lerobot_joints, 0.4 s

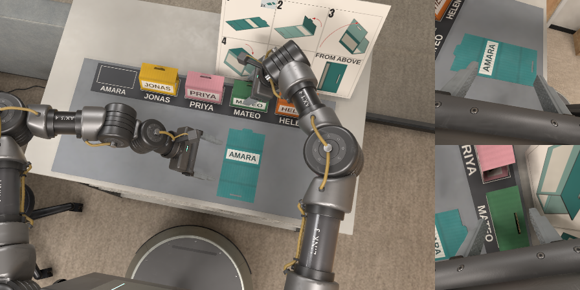R joints 95 9 -117 50 -56 35 -129, 683 -117 848, 0 34 -94, 100 -2 0, 68. L joints 84 25 -100 111 -30 -2 -101, 456 -50 874, -2 -77 -64, -100 2 0, 90. Torso joints 660. Base. Camera 269 -106 1879, 22 5 -97, 17 -99 -1
{"right_j1.pos": 95.4, "right_j2.pos": 9.1, "right_j3.pos": -117.4, "right_j4.pos": 49.6, "right_j5.pos": -56.0, "right_j6.pos": 34.7, "right_j7.pos": -128.6, "right_grip.pos": 62, "left_j1.pos": 84.1, "left_j2.pos": 25.4, "left_j3.pos": -100.4, "left_j4.pos": 111.4, "left_j5.pos": -30.2, "left_j6.pos": -1.8, "left_j7.pos": -100.9, "left_grip.pos": 82, "t1.pos": 660.5, "forward.pos": 0.0, "left.pos": 0.0, "turn_left.pos": 0.0}

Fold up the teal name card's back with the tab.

{"right_j1.pos": 99.0, "right_j2.pos": 12.4, "right_j3.pos": -114.7, "right_j4.pos": 56.7, "right_j5.pos": -58.4, "right_j6.pos": 32.7, "right_j7.pos": -126.2, "right_grip.pos": 62, "left_j1.pos": 83.6, "left_j2.pos": 25.4, "left_j3.pos": -100.6, "left_j4.pos": 111.3, "left_j5.pos": -30.0, "left_j6.pos": -2.0, "left_j7.pos": -101.4, "left_grip.pos": 82, "t1.pos": 660.4, "forward.pos": 0.0, "left.pos": 0.0, "turn_left.pos": 0.0}
